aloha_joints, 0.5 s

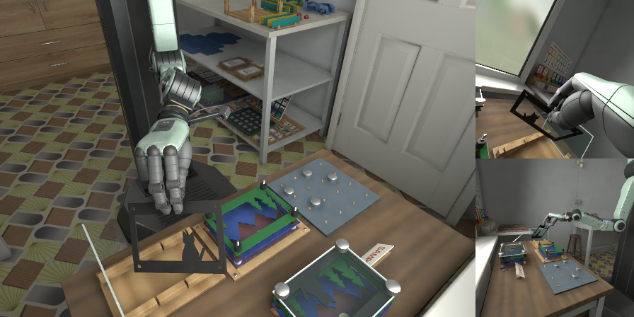R joints 18 4 104 -33 -38 43, 667 -256 896, 56 -30 -78, 52 -61 60, 0, tips 19 47 148, 30 64 150, 8 63 150, -13 51 67. Torso joints 614. Base. Camera 1057 -388 1304, -65 45 -61, 57 82 1
[0.321, 0.074, 1.812, -0.569, -0.672, 0.747, 0.00, 0.019, 0.047, 0.148, 0.030, 0.064, 0.150, 0.008, 0.063, 0.150, -0.013, 0.051, 0.067, 0.614, 0.000, 0.000, 0.000]

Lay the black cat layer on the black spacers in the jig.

[0.389, -0.052, 1.672, -0.483, 0.008, 0.686, 0.00, 0.023, 0.070, 0.139, 0.029, 0.054, 0.146, 0.007, 0.051, 0.144, -0.013, 0.050, 0.068, 0.615, 0.000, 0.000, 0.000]
